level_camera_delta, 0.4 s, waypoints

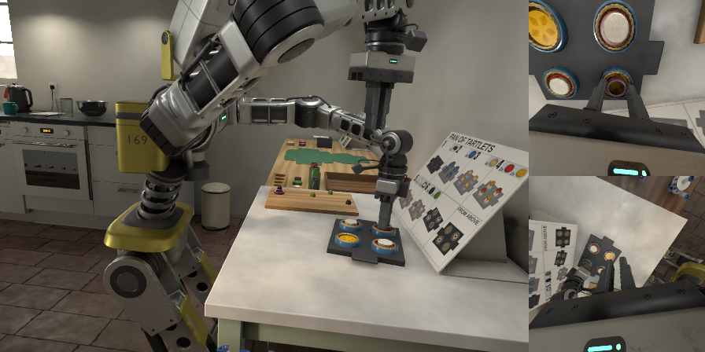R 207 49 623, 0 100 0, -90 0 -44, 12. L 330 318 816, 0 100 0, 51 0 86, 36. Base. Camera 362, 1 25 97, 100 -5 0

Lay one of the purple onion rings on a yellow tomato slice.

R501500501500500500500 L500502500500500500498 B501500500
